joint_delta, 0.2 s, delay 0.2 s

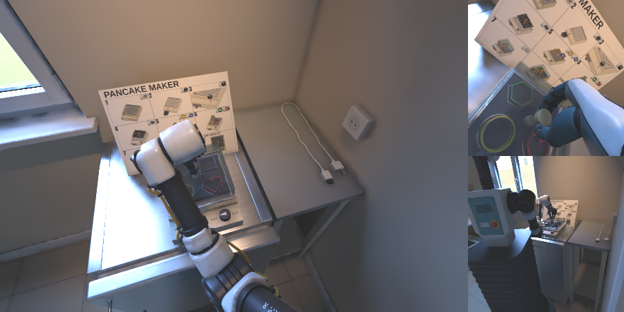R joints 31 -3 104 -21 -102 12, 520 -267 994, -8 -7 -99, 92 -39 -5, 24, tips 15 27 124, 24 65 125, 6 67 125, -10 42 56, -22 41 51. Torso joints 376. Base. Camera 145 -117 1503, 50 -41 -77, -63 -78 0

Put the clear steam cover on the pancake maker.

R465509529524535522485t501513497i499493498m500494498r500500500l500500500 B500500500
